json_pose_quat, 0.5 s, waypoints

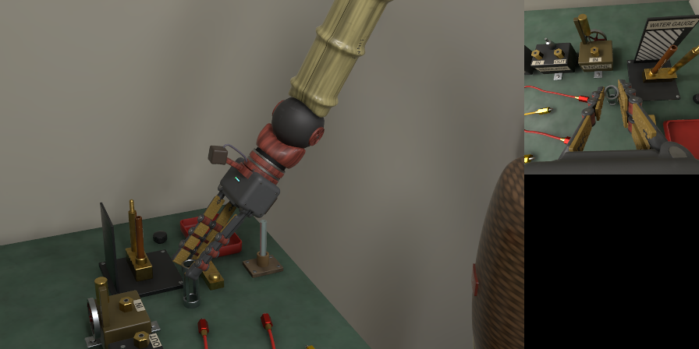R 651 111 80, 53 37 -77, 57 -82 -1, 27. Camera 369 988 654, 18 -89 -42, -98 -20 1
{"arm": {"position": [0.651, 0.111, 0.080], "rotation": [0.106, -0.897, -0.281, -0.326], "gripper": 0.027}}

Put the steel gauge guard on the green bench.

{"arm": {"position": [0.650, 0.111, 0.079], "rotation": [0.105, -0.897, -0.281, -0.325], "gripper": 0.038}}
